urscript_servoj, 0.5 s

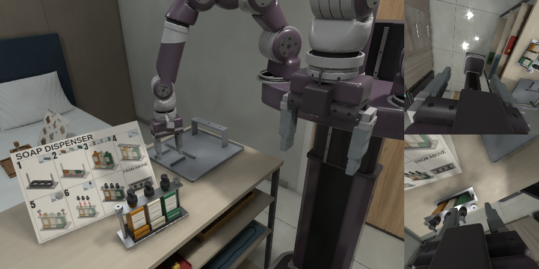R joints 32 32 41 88 1 19 76, 376 -384 226, 1 0 -100, -95 32 0, 60. L joints -9 26 0 99 0 55 9, 468 123 464, 0 0 -100, 0 -100 0, 94. Torso joints 921. Base. Camera 854 261 692, -62 -64 -45, -70 71 -4
servoj([0.5597, 0.5538, 0.7117, 1.5365, 0.0252, 0.3346, 1.3182]) # right
rq_move(92) # right
servoj([-0.1601, 0.4458, 0.0086, 1.7266, 0.0006, 0.9617, 0.1596]) # left
rq_move(0) # left
set_torso([0.921])
set_base([0.000, 0.000, 0.0000])

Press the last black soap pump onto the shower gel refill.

servoj([0.8302, 0.4217, 0.8145, 1.6257, 0.0057, 0.2809, 1.3872]) # right
servoj([-0.1600, 0.4537, 0.0012, 1.7282, 0.0000, 0.9596, 0.1600]) # left
set_base([0.000, 0.000, 0.0001])
